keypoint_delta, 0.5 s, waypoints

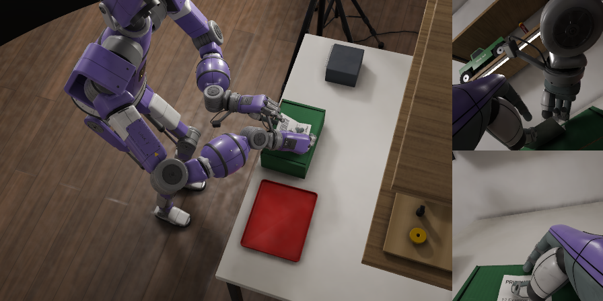R 129 1558 926, 38 70 60, 87 -5 -49, 12, tips 21 25 125, 17 60 123, 7 44 71, -10 40 64. L 37 1517 958, 78 57 -24, -55 82 17, 4, tips 15 -33 123, 16 -61 125, 6 -43 73, -10 -40 65. Base. Camera 1654, -8 87 49, 100 9 0

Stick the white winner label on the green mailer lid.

R502510499488502505510501492t488499499i497521503m500500502r500500502 L500498500502496499498504501t501500501i500500500m500500501r500500500 B500500500
